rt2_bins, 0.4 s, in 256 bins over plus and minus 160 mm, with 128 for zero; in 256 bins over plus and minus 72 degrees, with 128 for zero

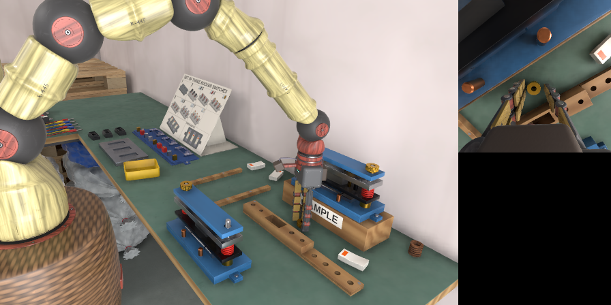R 698 34 27, 1 0 -100, -23 -97 0, 44. Base. Camera 248 -696 570, 28 88 -38, 96 -29 2

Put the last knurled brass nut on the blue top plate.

0 128 128 128 128 128 128 218 128 128 128
